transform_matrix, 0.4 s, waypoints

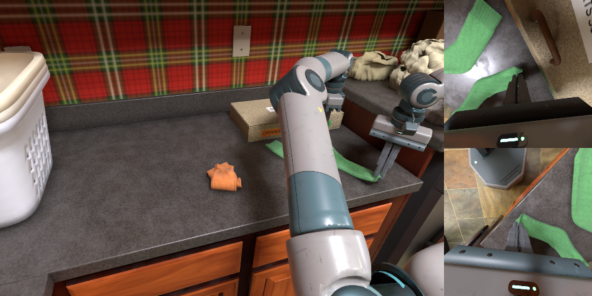R 464 -121 35, 2 1 -100, 71 70 2, 3. L 702 -49 34, -2 0 -100, 97 -23 -2, 4. Base. Camera -70 442 524, 82 -14 -55, -15 -99 2
right matrix: -0.704 0.710 0.020 0.464 0.710 0.704 0.010 -0.121 -0.007 0.021 -1.000 0.035; gripper: 0.003
left matrix: 0.228 0.974 -0.015 0.702 0.974 -0.228 0.004 -0.049 0.000 -0.016 -1.000 0.034; gripper: 0.004
base: 0.000 0.000 0.000

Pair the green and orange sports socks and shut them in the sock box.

right matrix: -0.855 0.479 0.198 0.449 0.495 0.868 0.040 -0.089 -0.153 0.132 -0.979 0.110; gripper: 0.000
left matrix: 0.545 0.838 0.003 0.671 0.838 -0.545 0.000 -0.031 0.002 0.003 -1.000 0.110; gripper: 0.001
